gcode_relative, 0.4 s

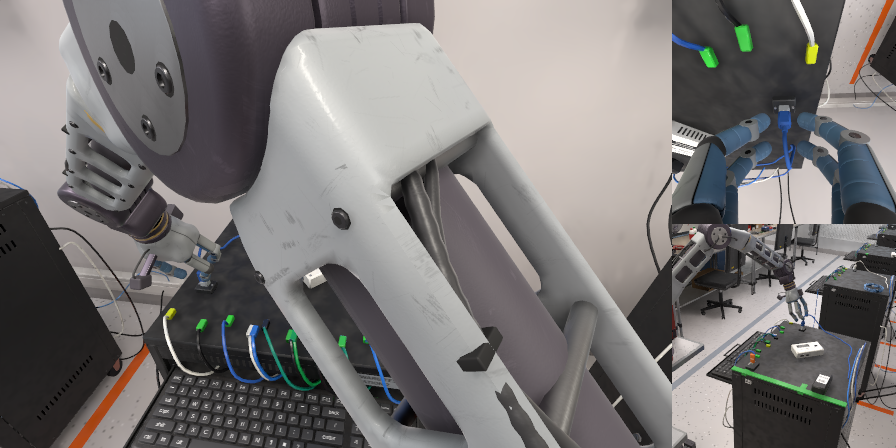R 717 536 1029, 45 0 -89, 1 100 0, 29, tips 18 -23 146, 18 23 146, -18 23 146, -18 -23 146. Camera 281 203 1441, 83 12 -55, 14 -99 0

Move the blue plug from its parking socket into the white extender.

G91 G1 X20.7 Y0.0 Z-17.4 A0.5 B-0.3 C0.4 S15.2
M100 (thumb) 0.0 6.3 0.0
M100 (index) 0.0 -4.9 0.0
M100 (middle) 0.0 -5.9 0.0
M100 (ring) 0.0 5.9 0.0
